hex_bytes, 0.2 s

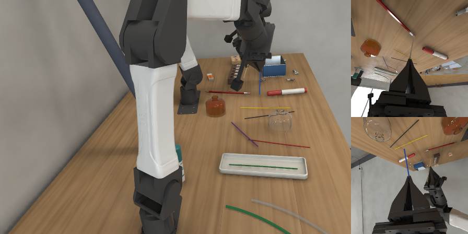R 198 297 806, 37 65 67, -87 -1 49, 2. L 208 361 1040, 8 91 -41, 98 0 21, 2. Camera 1276, -6 46 89, 99 13 0

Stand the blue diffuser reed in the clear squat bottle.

86861C7AA7B27BD776FFF800800800800800800FFF
